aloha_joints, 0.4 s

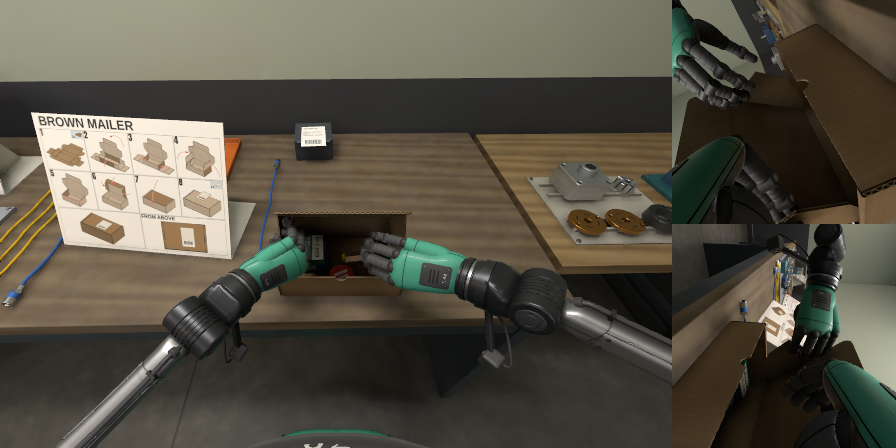R joints -2 65 -29 134 54 -15 -64, 394 -99 136, 80 20 -56, -11 98 19, 82, tips 15 -7 124, 21 91 126, 4 90 126, -12 90 122, -27 91 108. L joints -13 35 -25 129 2 -18 -56, 437 88 140, 97 8 -24, -10 99 -8, 0, tips 15 -26 123, 20 -37 120, 5 -39 121, -13 -47 122, -27 -49 109. Torso joints 354. Base. Head 0 46. Camera 94 0 551, 68 0 -74, 0 -100 0
[-0.231, 0.605, -0.431, 2.260, 0.028, -0.314, -0.985, 0.00, 0.015, -0.026, 0.123, 0.020, -0.037, 0.120, 0.005, -0.039, 0.121, -0.013, -0.047, 0.122, -0.027, -0.049, 0.109, -0.040, 1.136, -0.507, 2.334, 0.948, -0.270, -1.120, 0.86, 0.015, -0.007, 0.124, 0.021, 0.091, 0.126, 0.004, 0.090, 0.126, -0.012, 0.090, 0.122, -0.027, 0.091, 0.108, 0.354, 0.000, 0.000, 0.000, 0.001, 0.798]

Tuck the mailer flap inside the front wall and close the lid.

[-0.226, 0.600, -0.435, 2.254, 0.027, -0.314, -0.986, 0.00, 0.020, -0.061, 0.109, 0.017, -0.018, 0.106, 0.006, -0.033, 0.117, -0.013, -0.046, 0.122, -0.027, -0.049, 0.109, 0.255, 1.308, -0.692, 2.317, 1.715, -0.360, -1.462, 1.00, 0.016, -0.012, 0.123, 0.021, 0.106, 0.124, 0.004, 0.106, 0.125, -0.012, 0.107, 0.121, -0.028, 0.105, 0.102, 0.354, 0.000, 0.000, 0.000, 0.002, 0.798]
